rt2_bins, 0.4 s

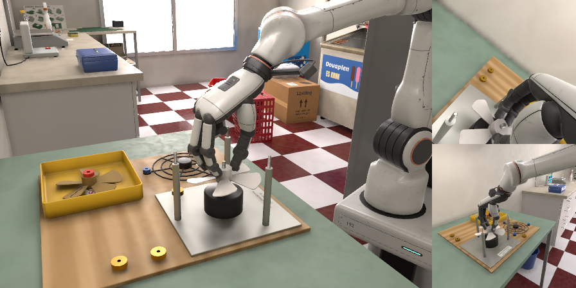R 549 -182 939, 0 -1 -100, 94 -34 1, 24, tips 21 43 176, 34 88 178, 9 88 178, -15 61 80, -31 59 73. Base. Camera 1065 313 1272, -65 -66 -37, -71 70 0

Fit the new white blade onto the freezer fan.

0 128 128 123 128 128 128 206 127 114 132 129 136 130 128 136 131 128 128 128 128 128 128 128 128 128
